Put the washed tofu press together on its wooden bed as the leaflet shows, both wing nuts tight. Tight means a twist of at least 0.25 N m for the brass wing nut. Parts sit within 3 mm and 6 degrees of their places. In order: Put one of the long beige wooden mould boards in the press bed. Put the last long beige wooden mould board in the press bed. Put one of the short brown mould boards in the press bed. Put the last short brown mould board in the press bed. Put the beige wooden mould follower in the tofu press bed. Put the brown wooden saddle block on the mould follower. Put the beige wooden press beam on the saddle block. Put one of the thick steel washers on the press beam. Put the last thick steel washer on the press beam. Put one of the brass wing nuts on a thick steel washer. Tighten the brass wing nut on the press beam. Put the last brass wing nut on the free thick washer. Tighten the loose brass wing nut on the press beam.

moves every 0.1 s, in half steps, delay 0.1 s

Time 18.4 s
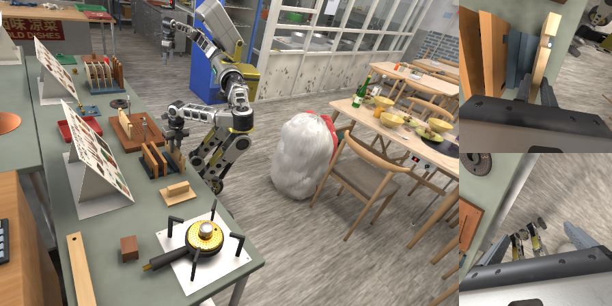C535 R425633661500600500513500599110e462601719 L466682500500600500583500556013e532614475

hold
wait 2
L500472500
L496446505
L476434531499500502500e471478501
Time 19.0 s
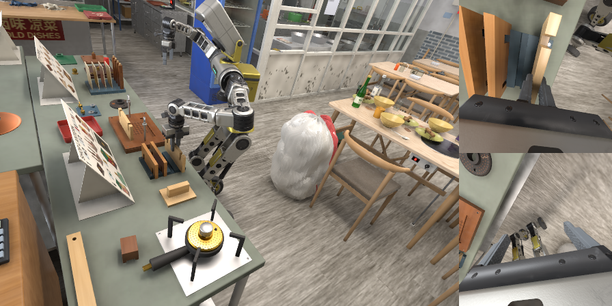C535 R425633661500600500513500599110e462601719 L466678500500600500583500556014e533614475

L454438560499500502500e435466500
L436456581498500504500e406466505
L427478592500500504500e388468516
L425490596502500505500e386466526
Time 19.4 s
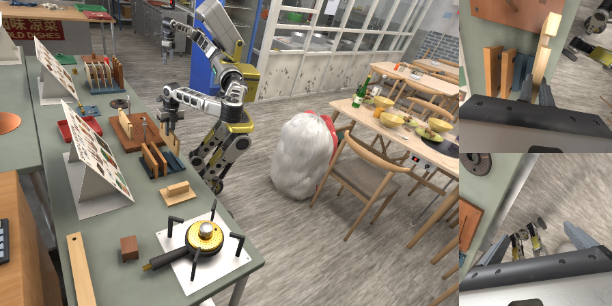C535 R425633661500600500513500599110e462601719 L453667516497600499583502556014e514606476

L423494595500500504500e386476535
L425494596499500506500e391484544
L425496596501500507500e398484553
L423496595e402482564
